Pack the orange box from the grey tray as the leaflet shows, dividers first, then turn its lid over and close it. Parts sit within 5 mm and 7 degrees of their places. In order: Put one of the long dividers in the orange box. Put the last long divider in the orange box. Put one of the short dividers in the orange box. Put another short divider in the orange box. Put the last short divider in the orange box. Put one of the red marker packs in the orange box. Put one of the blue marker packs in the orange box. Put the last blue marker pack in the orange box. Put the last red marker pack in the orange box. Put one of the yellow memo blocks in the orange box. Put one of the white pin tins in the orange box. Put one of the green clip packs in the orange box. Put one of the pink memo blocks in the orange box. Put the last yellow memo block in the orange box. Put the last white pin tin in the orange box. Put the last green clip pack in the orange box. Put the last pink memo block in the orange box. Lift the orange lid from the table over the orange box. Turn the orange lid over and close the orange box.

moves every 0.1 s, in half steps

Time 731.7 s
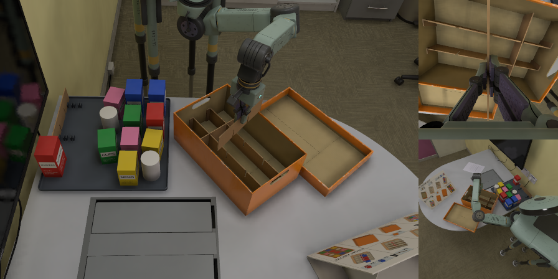C552 R543722444500600500423500563002e579687523

R500526500
R499550498500504500500
R500564500501512502500
R500560500500522500500
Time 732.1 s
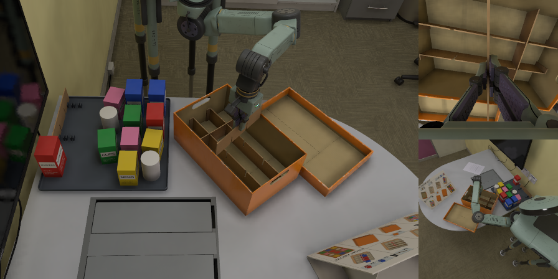C552 R543732443500600500426500568002e580691523

R500558500500524500500
R498556501500522500500
R500552500500516500500
R500546500
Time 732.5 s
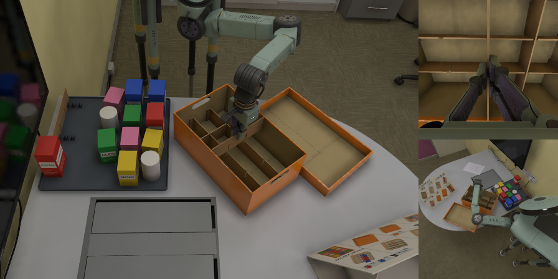C552 R543743443500600500437500577002e583698523

R500538500
R500536500
R500530500
R500524500
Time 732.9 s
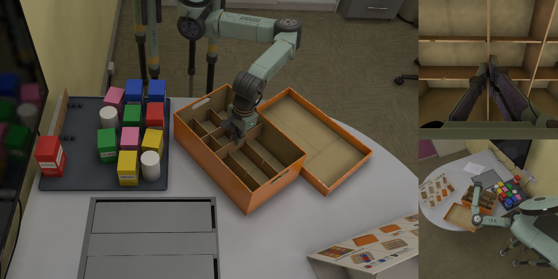C552 R543750443500600500437500577002e584702523

R500524500
R500524500
R500528500
R500530500
